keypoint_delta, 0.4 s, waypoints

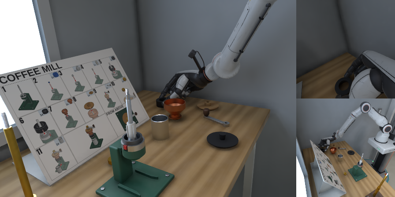R 39 359 947, -74 67 -8, -11 -1 99, 33, tips 21 28 177, 21 103 178, 9 61 93, -14 58 83, -30 58 75. Base. Camera 1168, -3 35 94, 100 8 0

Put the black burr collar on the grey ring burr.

R478450484510500490502501460t501517497i503483497m500502497r499501498l500501498
